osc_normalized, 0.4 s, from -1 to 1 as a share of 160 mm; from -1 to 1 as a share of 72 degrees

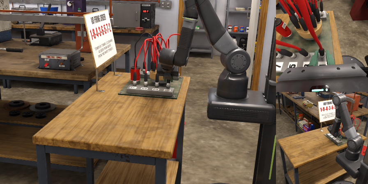R 386 -111 87, 3 -72 -70, -100 -5 1, 24. Base. Camera 190 1677 576, 19 -94 -30, -98 -20 2

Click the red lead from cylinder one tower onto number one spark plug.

[-0.003, 0.001, 0.001, 0.000, 0.000, 0.000, 0.48, 0.000, 0.000, 0.000]
